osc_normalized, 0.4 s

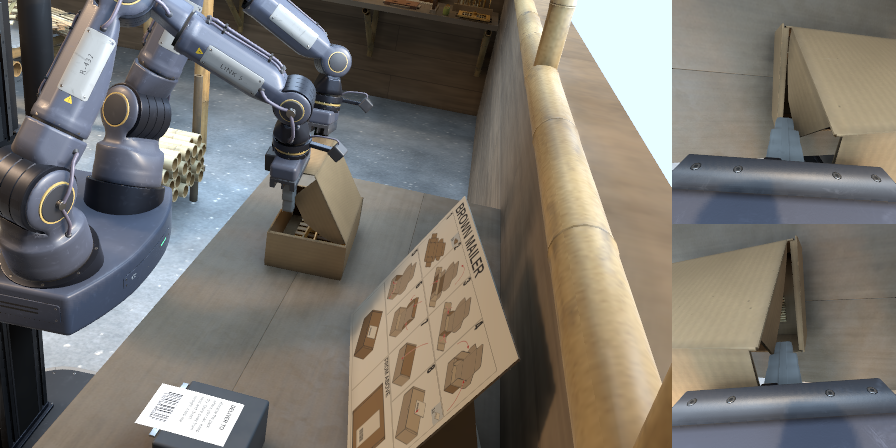R 420 71 134, 1 21 -98, -6 -98 -21, 0. L 435 299 133, 0 -20 -98, -5 -98 20, 0. Base. Camera 605 -1067 691, -7 89 -45, 98 15 13

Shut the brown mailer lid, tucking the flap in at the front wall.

[-0.101, 0.002, -0.216, 0.000, 0.000, 0.000, 1.00, -0.102, 0.006, -0.215, 0.000, 0.000, 0.000, 1.00, 0.000, 0.000, 0.000]
